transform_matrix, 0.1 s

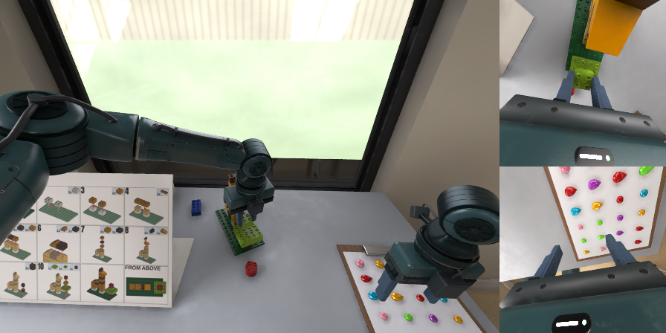R 334 -284 850, 1 -1 -100, 0 -100 1, 80. L 508 30 857, 18 9 -98, 47 -88 1, 30. Base. Camera 119 4 1253, 85 4 -52, 4 -100 0
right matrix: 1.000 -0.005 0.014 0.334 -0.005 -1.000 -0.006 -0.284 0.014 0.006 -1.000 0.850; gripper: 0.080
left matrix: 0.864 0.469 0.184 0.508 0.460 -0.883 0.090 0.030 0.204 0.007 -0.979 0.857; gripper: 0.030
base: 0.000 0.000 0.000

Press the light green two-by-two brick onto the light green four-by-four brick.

right matrix: 1.000 -0.005 0.014 0.334 -0.004 -1.000 -0.006 -0.284 0.014 0.006 -1.000 0.849
left matrix: 0.864 0.468 0.184 0.510 0.459 -0.884 0.091 0.027 0.205 0.006 -0.979 0.844; gripper: 0.001
